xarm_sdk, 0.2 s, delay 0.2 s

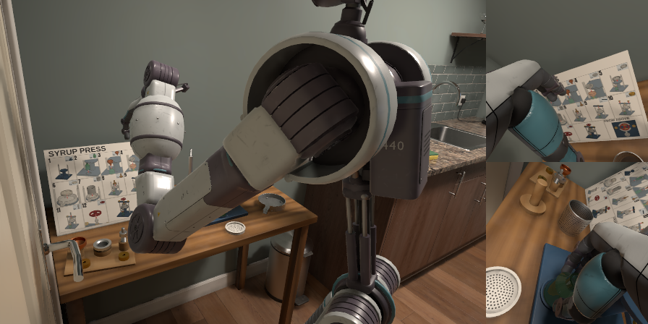R 520 -219 69, 1 0 -100, 60 80 1, 40, tips 21 25 153, 29 86 154, 6 84 155. L 694 9 340, 0 0 -100, -100 0 0, 119, tips 21 13 152, 30 -130 154, 6 -130 154. Base. Camera -184 685 705, 52 -77 -37, -80 -59 8
right.set_servo_cartesian([519.8, -218.6, 69.1, 179.6, 0.3, 143.4])
right.set_gripper_position(282)
right.move_thumb(21.1, 25.2, 153.2)
right.move_index(29.4, 85.9, 154.4)
right.move_middle(5.6, 84.3, 154.6)
left.set_servo_cartesian([693.6, 9.1, 339.8, 179.9, 0.0, -90.0])
left.set_gripper_position(850)
left.move_thumb(21.3, 13.5, 151.9)
left.move_index(29.9, -129.6, 153.6)
left.move_middle(5.8, -130.1, 154.5)
base.move(0.0, 0.0, 0.0)

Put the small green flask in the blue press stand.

right.set_servo_cartesian([519.8, -218.2, 67.4, 179.6, 0.4, 143.5])
right.set_gripper_position(177)
right.move_thumb(22.2, 40.8, 150.3)
right.move_index(29.1, 75.7, 151.9)
right.move_middle(5.9, 79.9, 153.7)
left.set_servo_cartesian([693.4, 9.1, 339.9, 180.0, 0.0, -90.0])
base.move(0.1, 0.0, 0.0)
